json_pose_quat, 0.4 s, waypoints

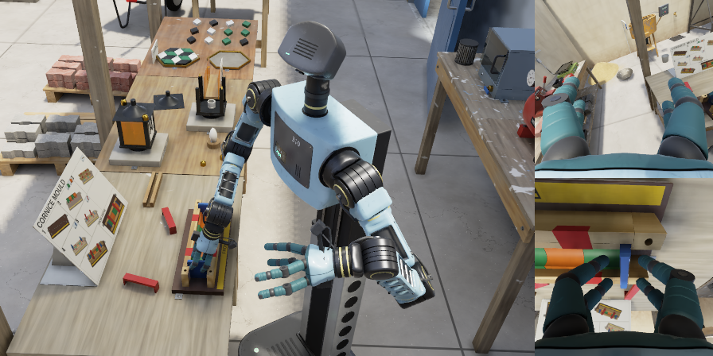R 353 -139 96, 30 -16 -94, 46 89 0, 37, tips 19 -27 131, 19 27 131, -19 26 131, -19 -25 131. L 388 368 579, 82 -52 -24, -57 -75 -33, 112, tips 19 66 131, 19 -66 131, -19 -66 131, -19 66 131. Base. Camera 748 982 1368, -39 -68 -62, -88 47 3
{"right": {"position": [0.353, -0.139, 0.096], "rotation": [0.165, 0.236, 0.957, -0.041], "gripper": 0.037, "thumb": [0.019, -0.027, 0.131], "index": [0.019, 0.027, 0.131], "middle": [-0.019, 0.026, 0.131], "ring": [-0.019, -0.025, 0.131]}, "left": {"position": [0.388, 0.368, 0.579], "rotation": [0.066, 0.706, -0.345, 0.615], "gripper": 0.112, "thumb": [0.019, 0.066, 0.131], "index": [0.019, -0.066, 0.131], "middle": [-0.019, -0.066, 0.131], "ring": [-0.019, 0.066, 0.131]}, "base": [0.000, 0.000, 0.000]}

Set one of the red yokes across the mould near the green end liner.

{"right": {"position": [0.384, -0.158, 0.136], "rotation": [0.162, 0.254, 0.953, -0.013], "gripper": 0.049, "thumb": [0.019, -0.033, 0.131], "index": [0.019, 0.033, 0.131], "middle": [-0.019, 0.033, 0.131], "ring": [-0.019, -0.033, 0.131]}, "left": {"position": [0.387, 0.368, 0.579]}}
